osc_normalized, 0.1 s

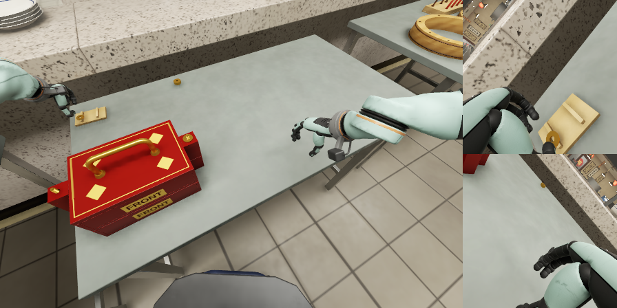R 511 -178 67, 0 0 -100, 85 53 0, 48, tips 13 9 105, 20 70 105, 5 69 105. L 635 530 61, 0 -1 -100, -93 -37 0, 22, tips 13 -16 91, 14 -63 92, 5 -37 62. Base. Camera 202 5 473, 56 3 -83, 4 -100 -1

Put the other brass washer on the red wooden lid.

[0.000, 0.000, 0.000, 0.000, 0.000, 0.000, -0.19, 0.000, 0.000, 0.000, 0.000, 0.000, 0.000, 0.000, 0.000, 0.000, 0.016, 0.030, -0.029, -0.001, -0.003, 0.033, 0.47, 0.000, 0.000, 0.000, 0.000, 0.000, 0.000, 0.000, 0.000, 0.000, 0.000, 0.000, 0.000]
